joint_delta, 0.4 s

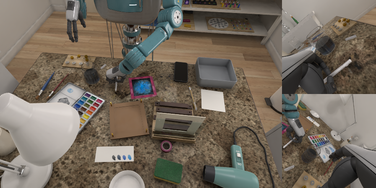R joints 15 10 -20 144 0 -115 22, 375 -169 201, -2 0 -100, 100 0 -2, 96, tips 15 -12 123, 21 106 124, 4 106 125. L joints 45 7 -41 56 63 -66 -57, 504 27 10, -8 -2 -100, -20 98 0, 0, tips 18 -37 106, 19 -53 108, 7 -45 63. Torso joints 333. Base. Camera 1044 256 672, -59 -11 -80, -18 98 0

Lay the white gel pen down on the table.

L501488504457509516468501t502485492i504517485m500500500
